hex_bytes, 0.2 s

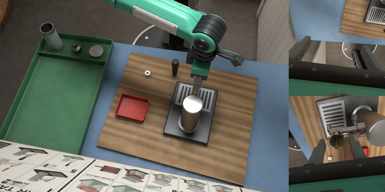R 124 774 449, 0 100 0, -27 0 -96, 50. L 389 566 422, 0 100 0, -95 0 30, 110. Camera 1785, -6 89 44, 100 6 0

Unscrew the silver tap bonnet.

8018038508008008008B7800800800800800800000
